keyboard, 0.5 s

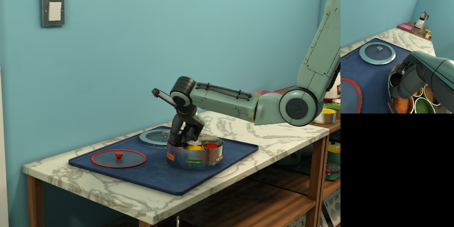R 41 512 1630, -28 94 19, 56 0 83, 34, tips 20 20 149, 20 91 150, 8 54 76, -14 52 67. Base. Camera 566, 1 24 97, 100 -3 0

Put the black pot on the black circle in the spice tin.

> r4 z2 thumb 0 -1 0 index 0 1 1
